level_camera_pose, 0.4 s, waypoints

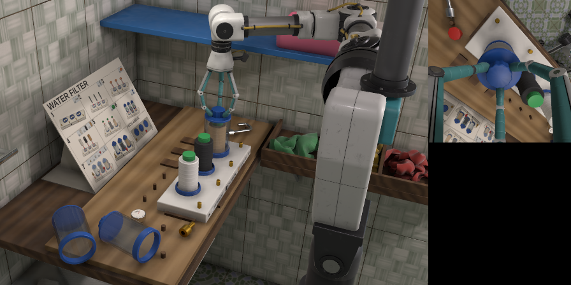R 46 724 1457, 1 100 0, -11 0 -99, 37, tips 0 -26 198, 21 12 199, -21 13 199. Base. Camera 1702, 2 50 87, 100 -5 0
R511681614501600500489500401037t500500500i500500500m500500500 B500500500

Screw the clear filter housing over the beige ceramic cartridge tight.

R511681614500600500410500456022t500525492i467480486m532481486
